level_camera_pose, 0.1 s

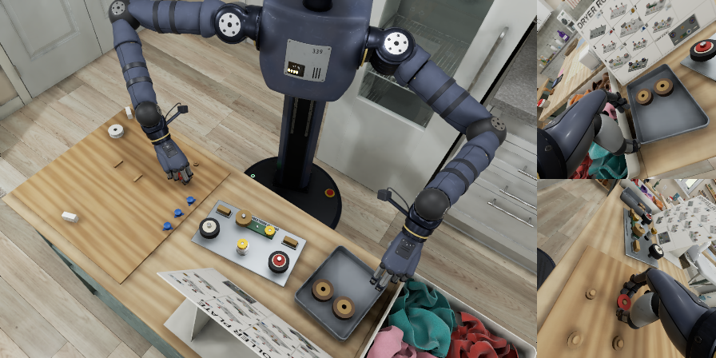R -224 1052 749, 0 100 0, 64 0 -77, 26, tips 15 27 124, 24 67 125, 6 68 125, -10 40 65, -21 39 58. L 336 954 399, 0 100 0, 54 0 84, 62, tips 15 -8 124, 24 -85 125, 6 -85 125, -10 -40 66, -21 -39 59. Base. Camera 1075, 4 82 58, 100 -5 0
R444763437500600500564500423026t500500500i500500500m500500500r500500500l500500500 L584739350500600500554500584062t500500500i500500500m500500500r500500500l500500500 B500500500

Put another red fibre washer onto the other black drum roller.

R444762437500600500564500423010t500508498i499496499m500495498r500500497l501501497 Lr500500499
